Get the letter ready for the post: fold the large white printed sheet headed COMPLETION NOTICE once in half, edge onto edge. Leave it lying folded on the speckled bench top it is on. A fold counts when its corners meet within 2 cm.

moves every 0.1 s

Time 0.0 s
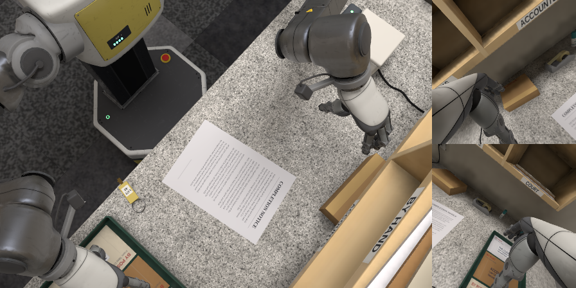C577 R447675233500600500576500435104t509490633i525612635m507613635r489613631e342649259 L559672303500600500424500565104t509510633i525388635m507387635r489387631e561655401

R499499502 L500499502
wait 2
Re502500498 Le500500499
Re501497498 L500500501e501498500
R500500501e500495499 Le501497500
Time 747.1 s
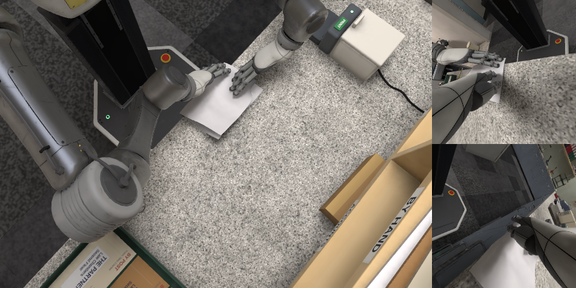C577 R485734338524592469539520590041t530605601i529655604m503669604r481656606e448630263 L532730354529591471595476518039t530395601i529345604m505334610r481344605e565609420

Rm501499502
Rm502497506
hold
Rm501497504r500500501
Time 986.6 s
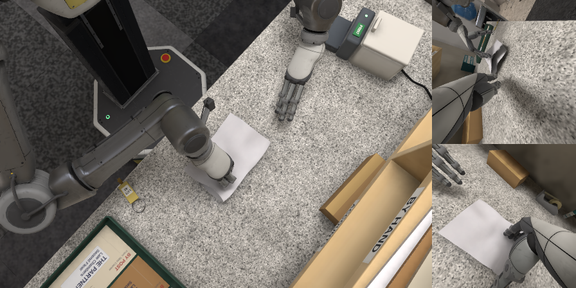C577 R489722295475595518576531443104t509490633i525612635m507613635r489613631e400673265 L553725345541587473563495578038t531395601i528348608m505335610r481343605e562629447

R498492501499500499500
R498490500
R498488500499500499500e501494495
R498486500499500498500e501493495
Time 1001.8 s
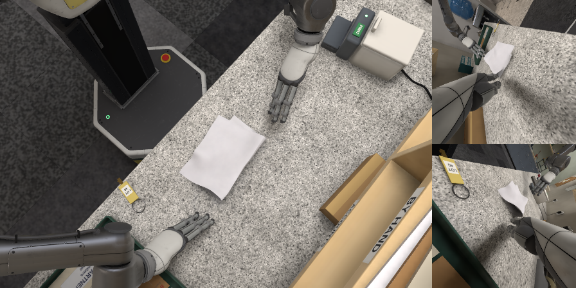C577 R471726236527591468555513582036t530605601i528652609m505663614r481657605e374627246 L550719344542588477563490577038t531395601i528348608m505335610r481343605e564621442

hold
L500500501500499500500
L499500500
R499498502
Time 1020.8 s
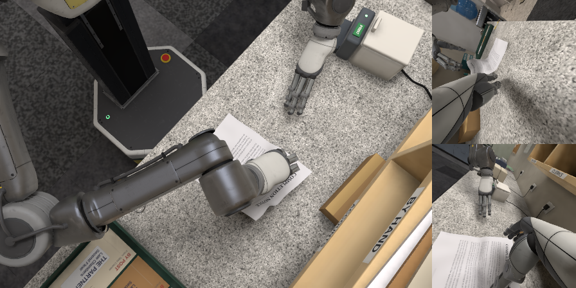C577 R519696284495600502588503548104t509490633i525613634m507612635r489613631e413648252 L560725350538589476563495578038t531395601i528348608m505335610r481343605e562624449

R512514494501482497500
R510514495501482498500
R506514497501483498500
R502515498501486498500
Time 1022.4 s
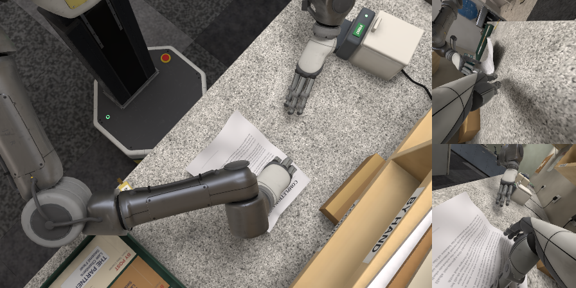C577 R523721282498600504570499572104t509490633i525613634m507612635r489613631e422657260 L560725350538589475563495578038t531395601i528348608m505335610r481343605e562624449

hold
hold
hold
hold
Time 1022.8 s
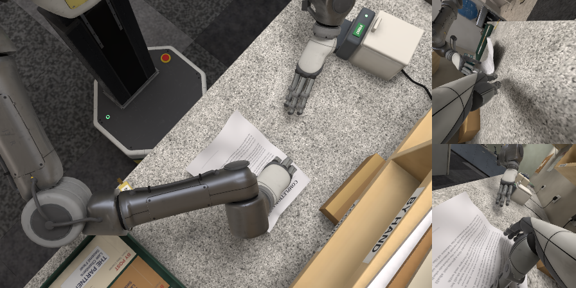C577 R523721282498600504570499572104t509490633i525613634m507612635r489613631e422657260 L560725350538589475563495578038t531395601i528348608m505335610r481343605e562624449

hold
hold
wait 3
R500502499501500502500
R501505498503500504500
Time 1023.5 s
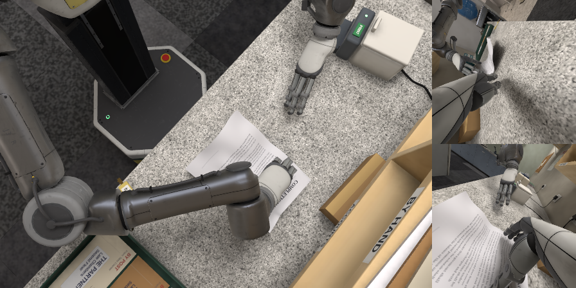C577 R524722282496600505570499572104t509490633i525613634m507612635r489613631e423657260 L560725350538589476563495578038t531395601i528348608m505335610r481343605e562624449

R502507498504500505500
R502506498504500505500
R502505498504500505500
R501505499503500504500
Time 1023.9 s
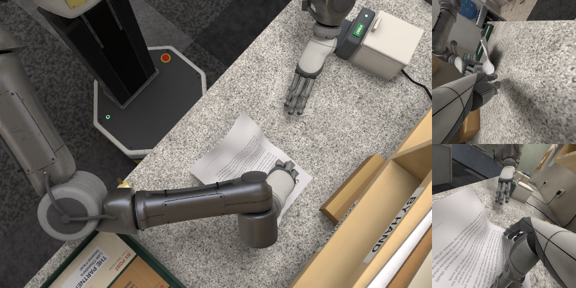C577 R525725281489599511570500572104t509490633i525613634m507612635r489613631e429657262 L560725350538589476563495578038t531395601i528348608m505335610r481343605e562624449

R500505499502500503500
R500504500501500502500
R500503499501500501500
R499503499501500501500
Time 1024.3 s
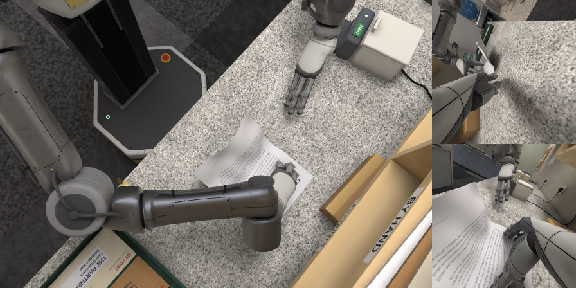C577 R525727281486598513570501572104t509490633i525613634m507612635r489613631e432658264 L560725350538589475563495578038t531395601i528348608m505335610r481343605e562624449

R499503500501500501500
R499503500
R499502500500500501500
hold
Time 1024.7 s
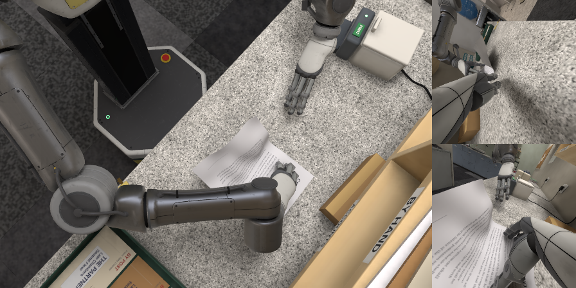C577 R525728281484598514570501572104t509490633i525613634m507612635r489613631e433658265 L560725350538589476563495578038t531395601i528348608m505335610r481343605e562624449

R499499500500500500500
hold
hold
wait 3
L485499509500498502500
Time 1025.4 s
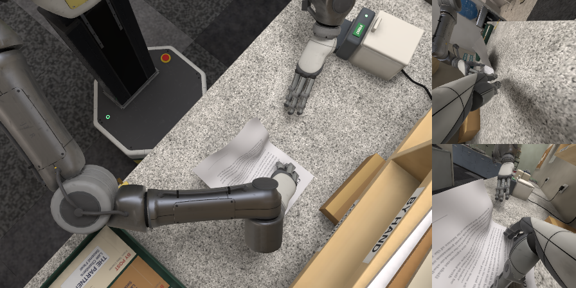C577 R525728281484598514570501572104t509490633i525613634m507612635r489613631e434658265 L560725350538589475563495578038t531395601i528348608m505335610r481343605e562624449

L471499517501497505500
L464499520501497506500
L464499517501497506500
L466500512501497506500
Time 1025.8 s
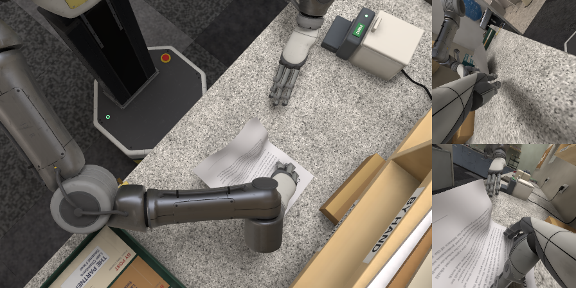C577 R525728281484598514570501572104t509490633i525613634m507612635r489613631e434658265 L547725357532592478560499580038t531395601i528348608m505335610r481343605e560626456

L468501508501497506500
L470501504501497507500e499507499
L473500500500497507500e500507495
L474501495499497506500e498515496
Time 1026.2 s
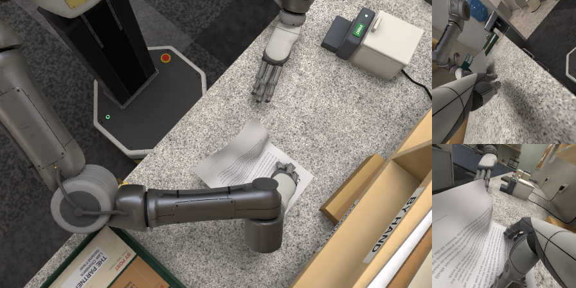C577 R525728281484598514570501572104t509490633i525613634m507612635r489613631e434658265 L534725359524595480556503583038t531395601i528348608m505335610r481343605e559629458

L474504491498497506500e496522499
L473506487497496507500e494528497
L472507483496496507500e493532494
L470509481496496506500
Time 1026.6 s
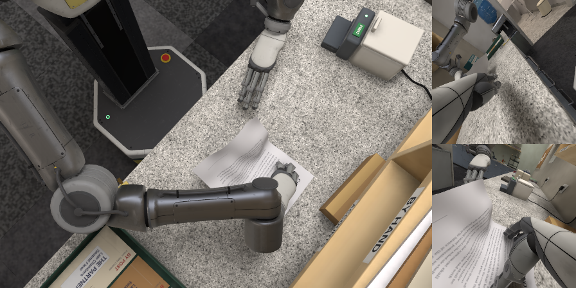C577 R525728281484598514570501572104t509490633i525613634m507612635r489613631e434658265 L523728354516596478550512586038t531395601i528348608m505335610r481343605e557640457

L470509479496497506500
L472509478496497506500
L474508478496496506500
L478506479496496506500
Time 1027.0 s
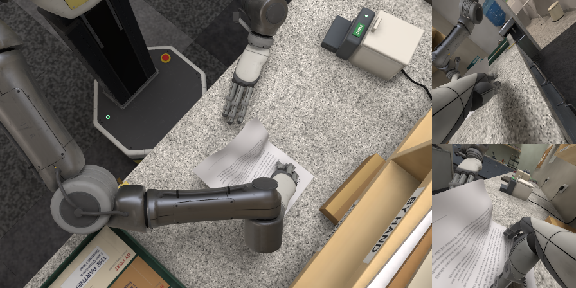C577 R525728281484598514570501572104t509490633i525613634m507612635r489613631e434658265 L511732344508596473544520587038t531395601i528348608m505335610r481343605e552655452

L481504479497497505500
L486502477497498503500
L490502476498498502500
L495501478498498502500
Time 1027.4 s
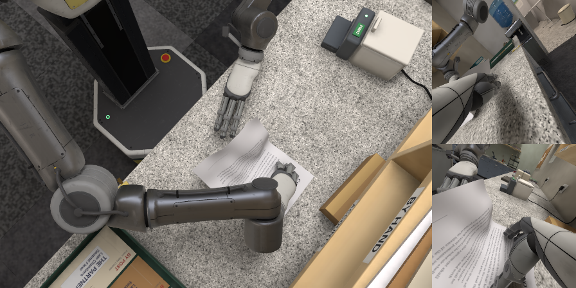C577 R525728281484598514570501572104t509490633i525613634m507612635r489613631e434658265 L505734334504595470540526588038t531395601i528348608m505335610r481343605e548664446

L500500482
L505497486
L509495488499500500500
L510493489
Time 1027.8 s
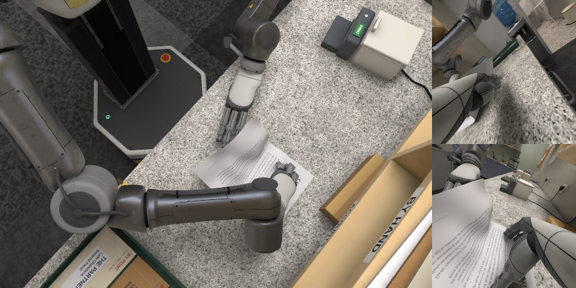C577 R525728281484598514570501572104t509490633i525613634m507612635r489613631e434658265 L507733328503595469538528588038t531395601i528348608m505335610r481343605e549665441

L510492489
L511491489
L511492490
L510492491
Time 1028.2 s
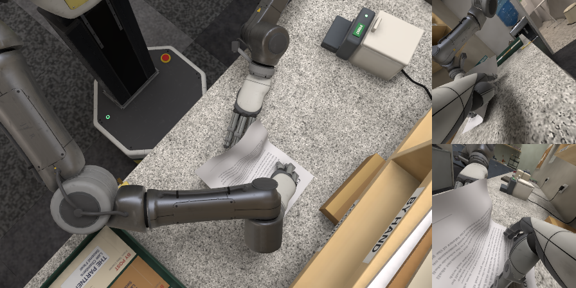C577 R525728281484598514570501572104t509490633i525613634m507612635r489613631e434658265 L512730323503595469538528588038t531395601i528348608m505335610r481343605e552661437

L510492491
L510493490
L511495491
L510496491
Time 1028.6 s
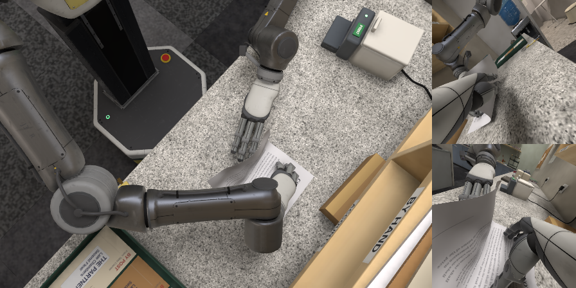C577 R525728281484598514570501572104t509490633i525613634m507612635r489613631e434658265 L517728319503595469538528588038t531395601i528348608m505335610r481343605e554657433

L511496492
L509497493
L508499494
L507500495
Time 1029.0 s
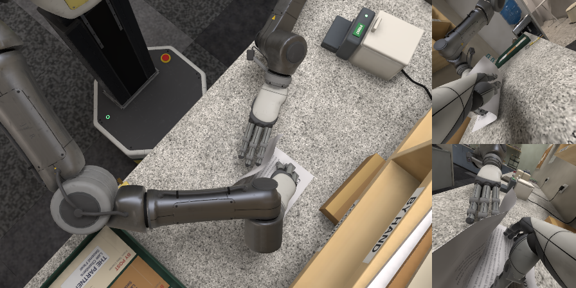C577 R525728281484598514570501572104t509490633i525613634m507612635r489613631e434658265 L521727316503595469538528588038t531395601i528348608m505335610r481343605e555655431

L506501496
L503501498
hold
L499499500
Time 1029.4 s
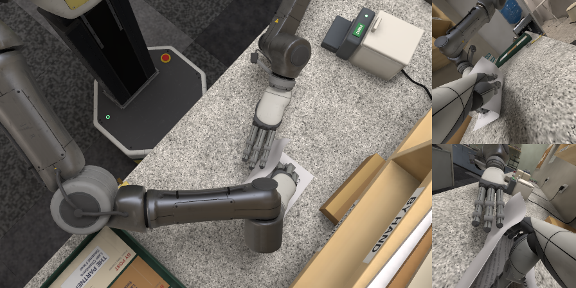C577 R525728281484598514570501572104t509490633i525613634m507612635r489613631e434658265 L523728314503595469538528588038t531395601i528348608m505335610r481343605e555655429

hold
hold
hold
hold
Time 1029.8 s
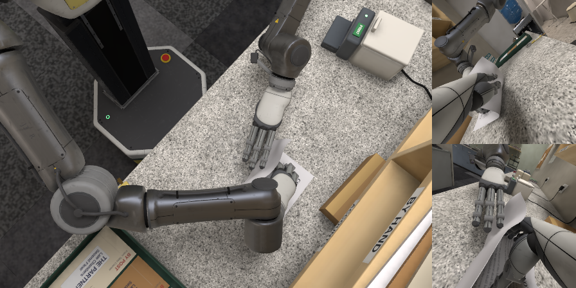C577 R525728281484598514570501572104t509490633i525613634m507612635r489613631e434658265 L523728314503595469538528588038t531395601i528348608m505335610r481343605e555655429

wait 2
R499497500
R500496500499500499500 L500499500
R500494499499500498500
R500492499 L501499499
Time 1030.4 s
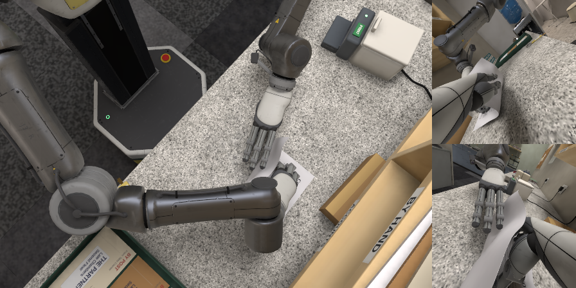C577 R526727280486598513570501572104t509490633i525613634m507612635r489613631e433658265 L524728314503595469538528588038t531395601i528348608m505335610r481343605e556654429

R500490500499500499500e502493497
R501488500499500498500 L500499499
R501486499498500498500 L501499499
R501483499498500498500
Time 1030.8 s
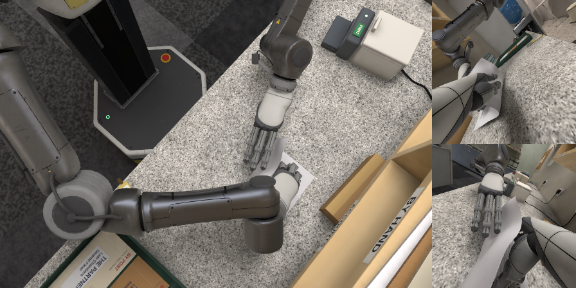C577 R526723280488599511570501572104t509490633i525613634m507612635r489613631e432655263 L524728313503595469538528588038t531395601i528348608m505335610r481343605e556654429

R502480498498500497500 L501500499
R502476498498500496500 L501500499
R502473499498500497500 L501499499
R502472499498500497500 L501499499
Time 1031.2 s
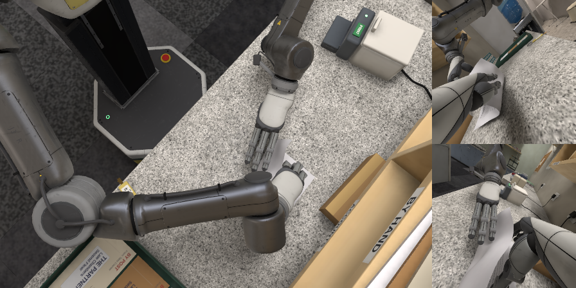C577 R528713279492599508570500572104t509490633i525613634m507612635r489613631e430652260 L525728313503595469538528588038t531395601i528348608m505335610r481343605e556654428

R501472499498500497500
R499472499498500497500 L501499499
R498472500498500497500 L501499499
R496473499498500498500 L501499499
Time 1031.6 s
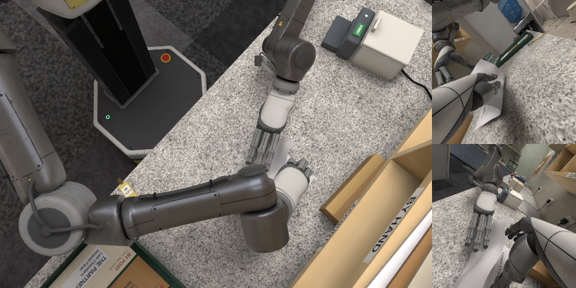C577 R528702278497600505570499572104t509490633i525613634m507612635r489613631e427647256 L526728312503595469538528588038t531395601i528348608m505335610r481343605e556654428

R495472498498500498500e496484492 L501500499
R494472497498500498500 L501500499
R493471496499499498500 L501500499
R492472496499500498500 L501499499
